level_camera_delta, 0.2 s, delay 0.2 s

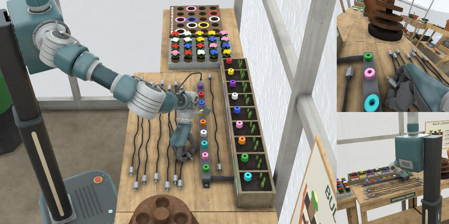R 42 1196 1062, 30 93 -23, -63 1 -78, 14, tips 18 26 106, 18 67 107, 6 44 75, -10 40 66, -22 39 60. Base. Camera 1192, -2 67 74, 100 3 0

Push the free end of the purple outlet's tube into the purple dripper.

R496503498501500500499t500499500i499500500m500500500r500500500l500500499
